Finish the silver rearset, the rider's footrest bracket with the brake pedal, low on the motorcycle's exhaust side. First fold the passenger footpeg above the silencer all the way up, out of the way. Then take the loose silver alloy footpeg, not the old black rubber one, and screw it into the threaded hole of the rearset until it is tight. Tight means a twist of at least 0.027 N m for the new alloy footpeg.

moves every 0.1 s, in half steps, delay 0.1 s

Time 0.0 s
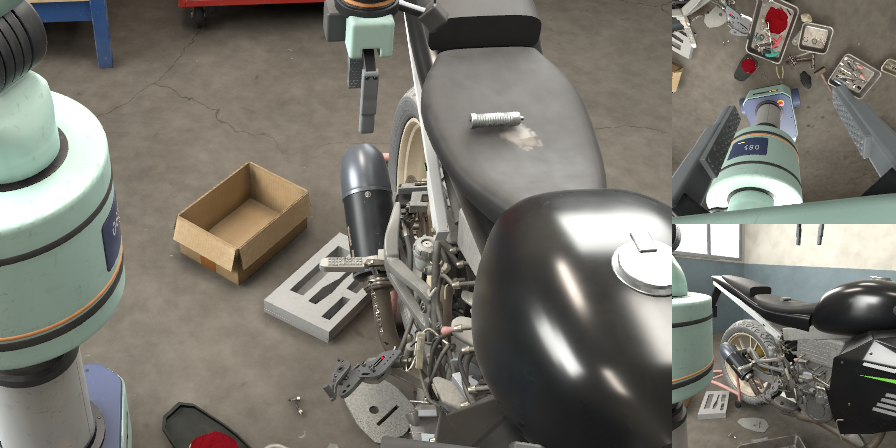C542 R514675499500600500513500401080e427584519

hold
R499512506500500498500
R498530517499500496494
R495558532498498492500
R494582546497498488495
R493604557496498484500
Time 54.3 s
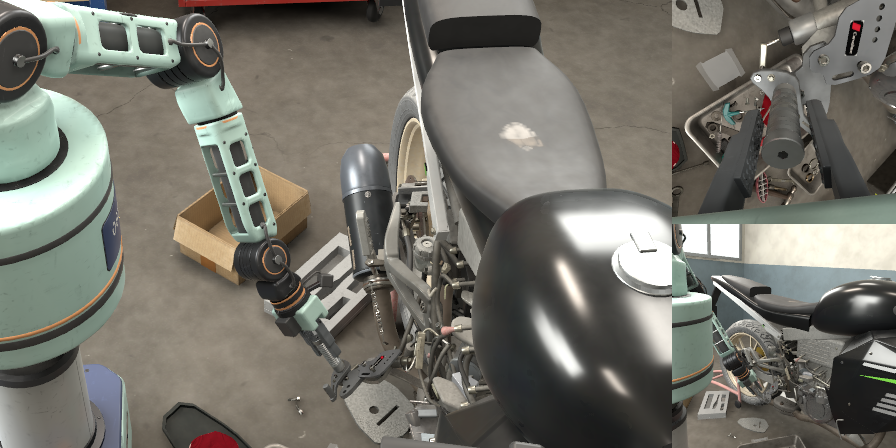C542 R513857560553582480574443465034e443728608

R500498500413370533500e429544513
R500500500415370532500e452530507
R500500500415370532486e474518502
R500500500416368534500e490508500
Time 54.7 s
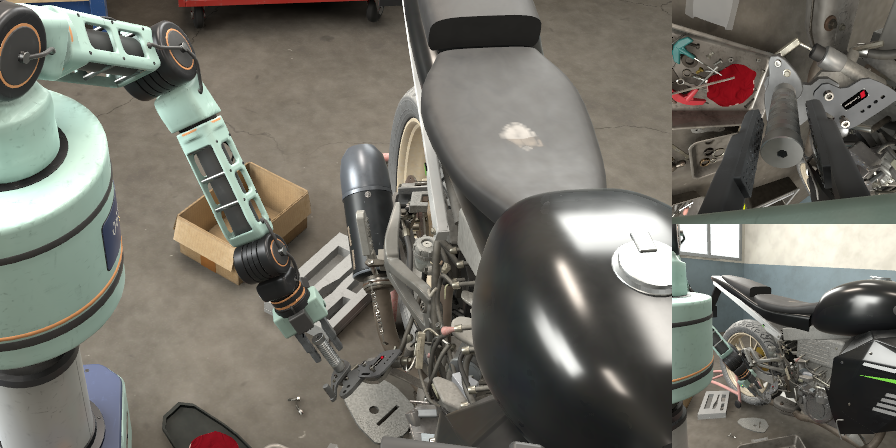C542 R513857560554582479577463552034e435733609

R500498498415370532500e496502501
R500498500430394527500
R500498500455432517500
R500500500478466509495
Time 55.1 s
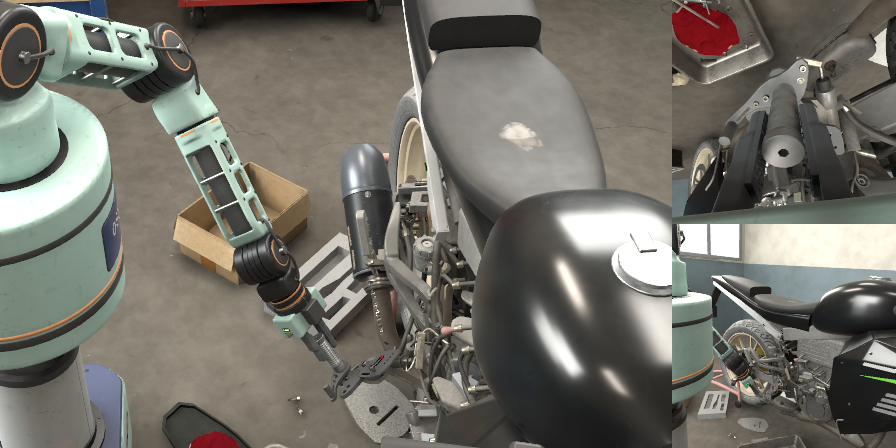C542 R513857560554582479543494590023e434734609

hold
hold
hold
hold
hold
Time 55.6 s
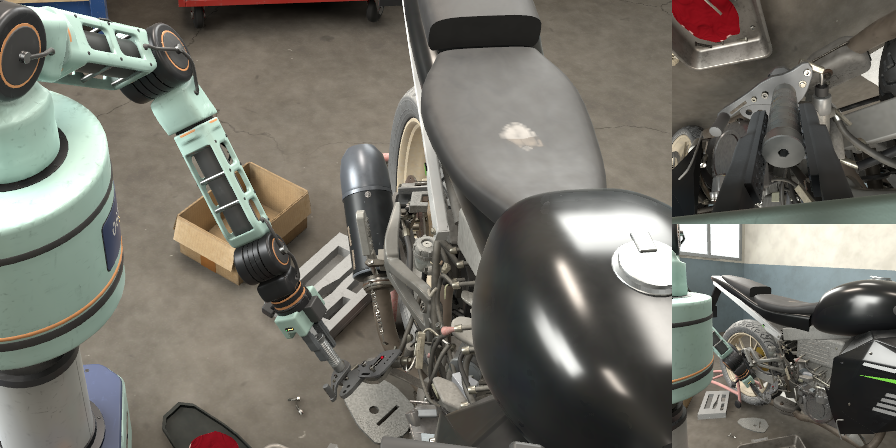C542 R513857560554582479538498592023e434734609

R500500500524538490500e526482498
R500500500549574480500
R500500500572608473500
R500500500581622469500
R500500500585628468500
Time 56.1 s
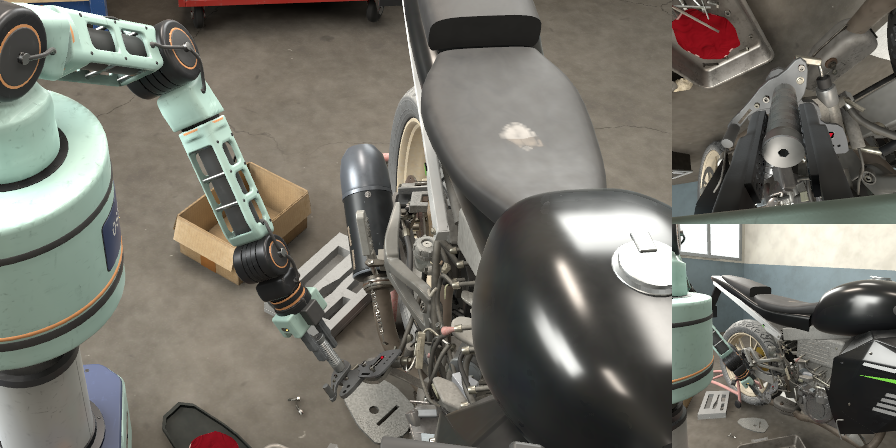C542 R513857560554582480566474571023e441729608

R500498500585630468500
R500498500585630468500
R500498500585630468500
R500498500583630470500e612446426
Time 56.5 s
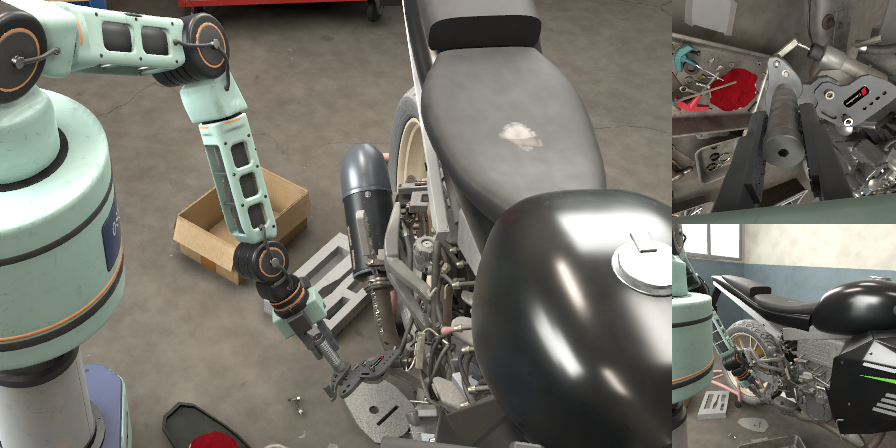C542 R513857560554581480583444499023e454722603

R500498500585630470500
R500498500585630470500
R500498500585630468500
R502498500585630468500
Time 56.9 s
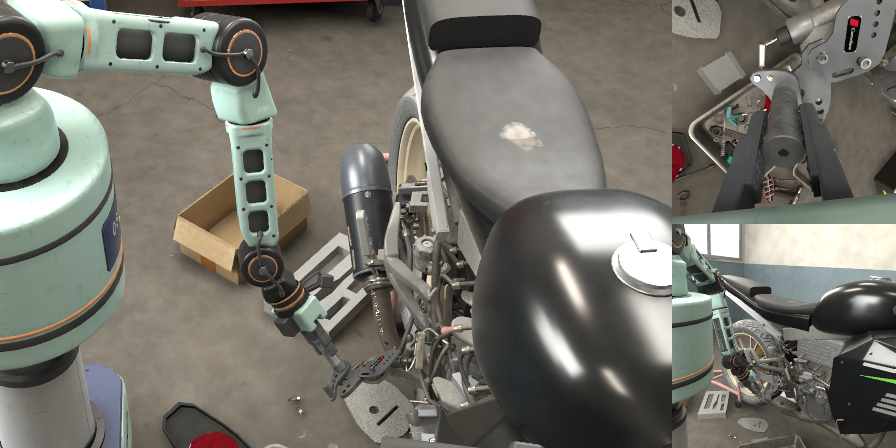C542 R513857560554582479548450428023e471715589

R502498500585630468500
R502498500585628468500
R502498500584628466500
R502498500584628466500
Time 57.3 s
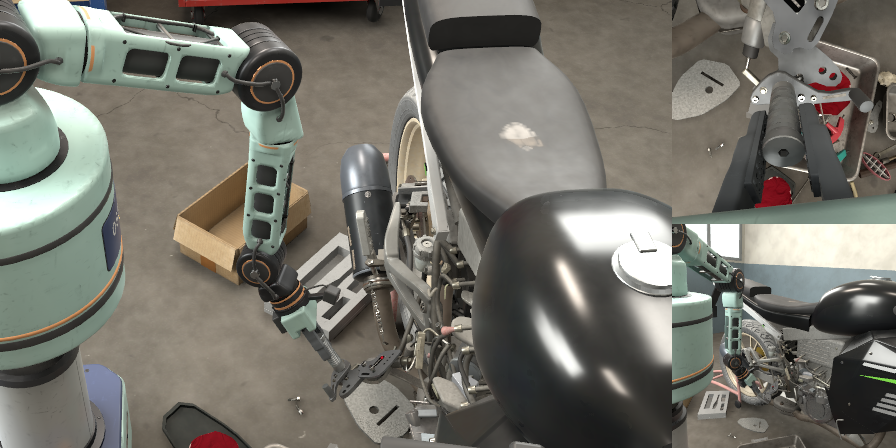C542 R512857560553582479482487403023e483713570

R501498498584630466500
R501498498584630466500
R501500498584630466500
R500500498585630468500
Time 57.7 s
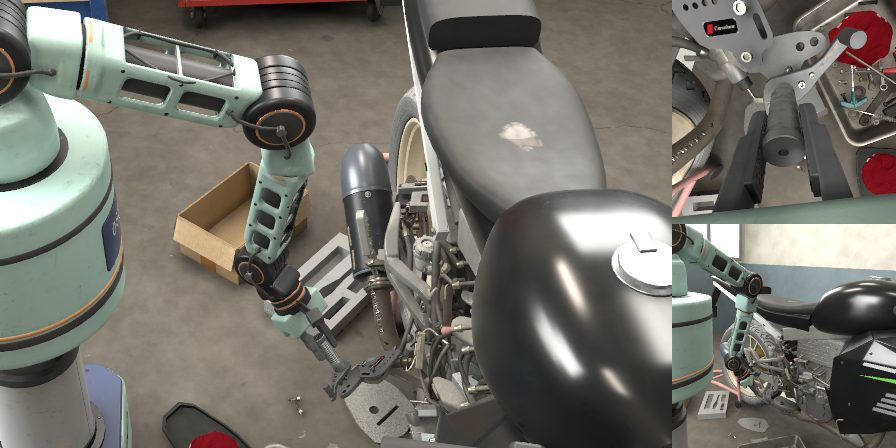C542 R513857560554582479423537447023e488716549

R500500498585630468500e487552355
R500500498587630467500
R500500498584630466500
R500500498584630466500e467552403
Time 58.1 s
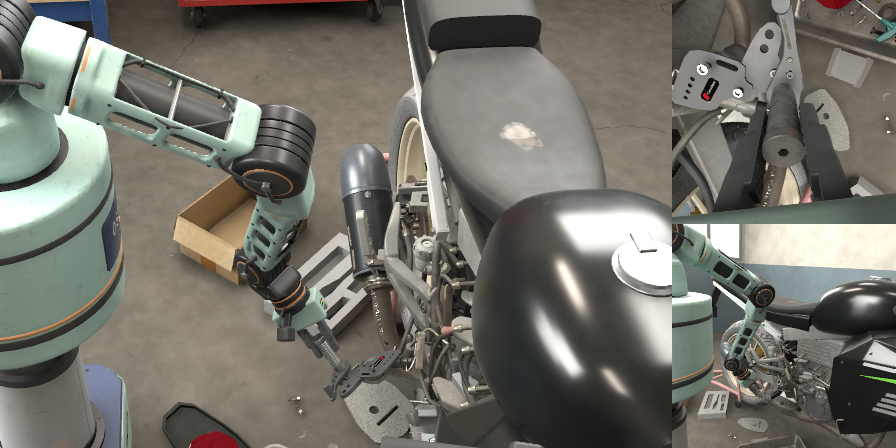C542 R513857560553582479419557515023e485724528

R500500498584628466500e479530447
R500500500584628466500e490514476
R500500500584626466500e500502498
R500502500575616470500e505494511
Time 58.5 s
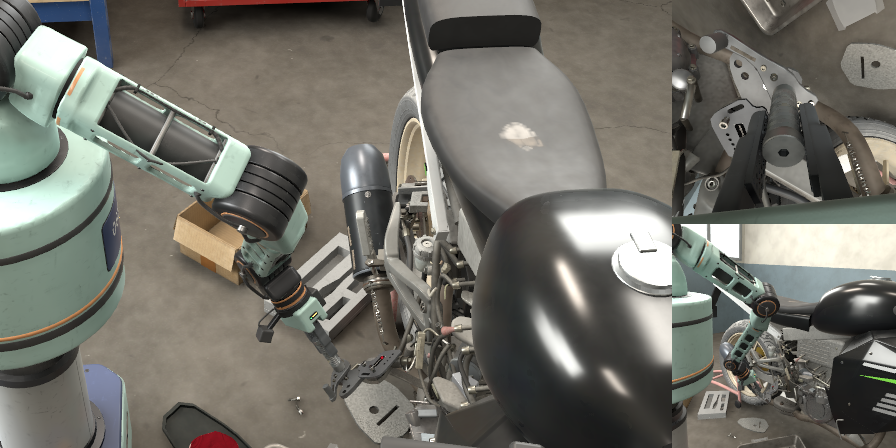C542 R513857560553582479462545581023e483728521

R500502500566600474500e509490522
R500502500551578480500e510488524
R500502500539560483500e507490521
R500502500528544487500
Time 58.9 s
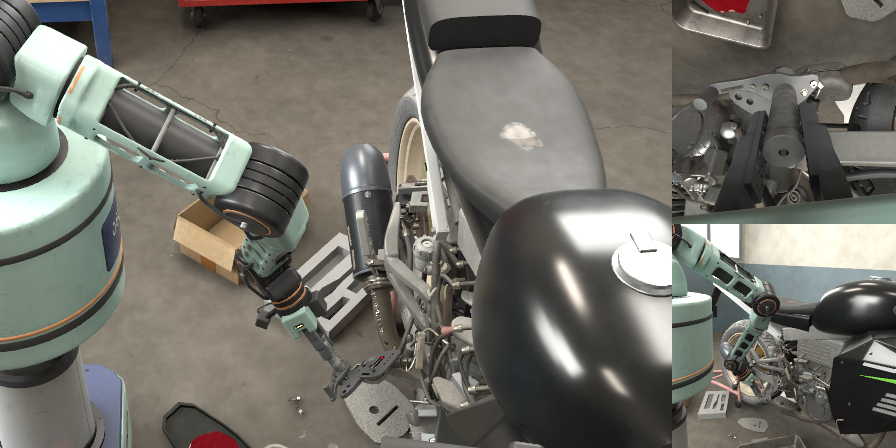C542 R513857560553582480514515598023e484726523

R500502500521532491500
hold
hold
hold
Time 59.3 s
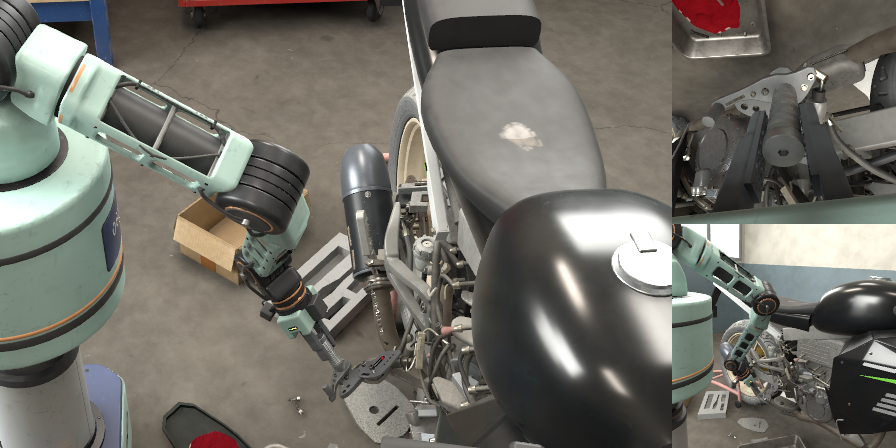C542 R513857560554582480530504595023e484727523

hold
hold
R498502499500500500522
hold
hold
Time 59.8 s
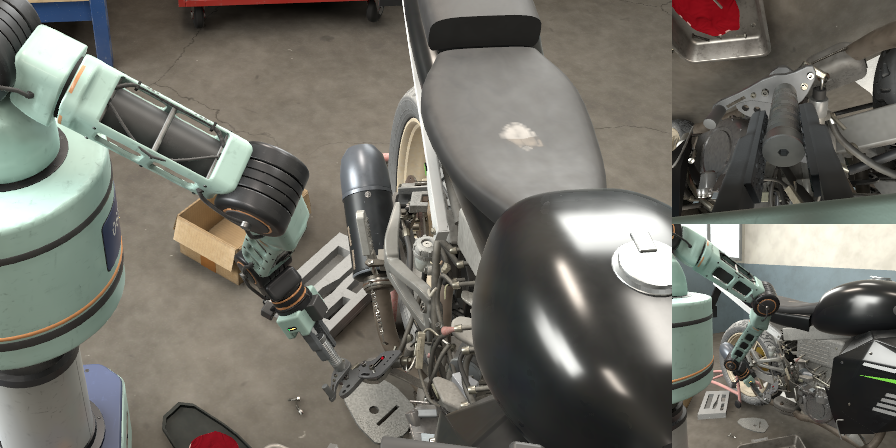C542 R513857560554582480532503595023e483727522

hold
hold
hold
R493492504
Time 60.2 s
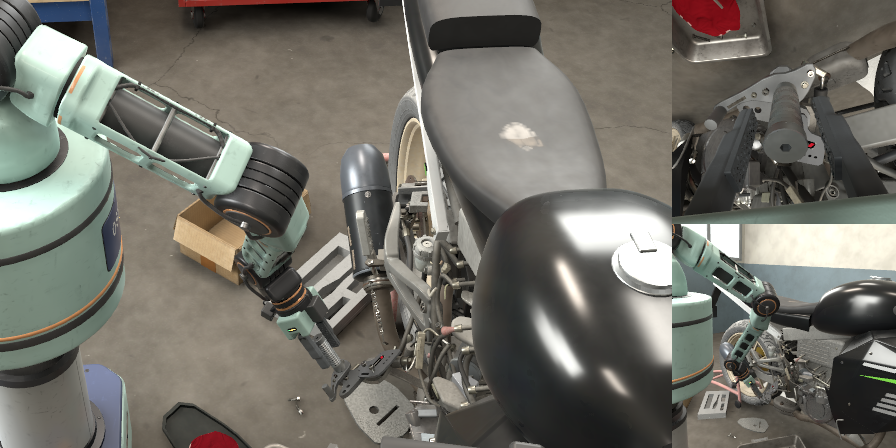C542 R513857559554582479532503595045e483727522

R483478508
R472458513
R462440515
R457426516500500500519
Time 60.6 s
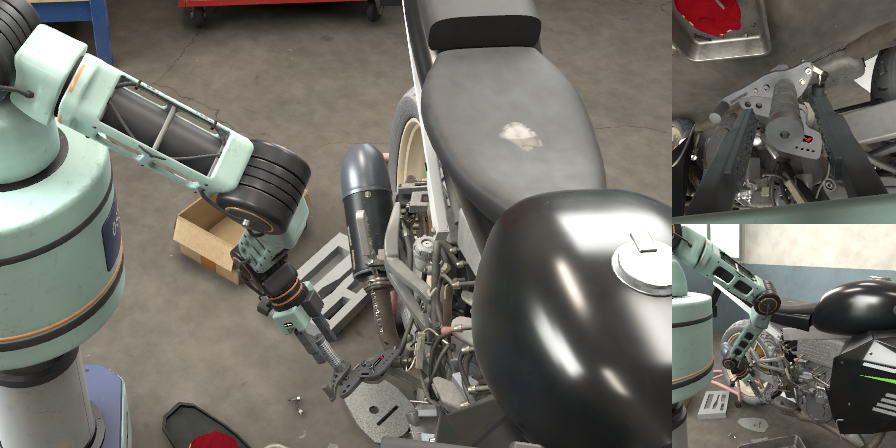C542 R510852561554582480531503595045e485724521

R459412516
R464408515500500500535
R472412511e523440493
R481432507e518452496
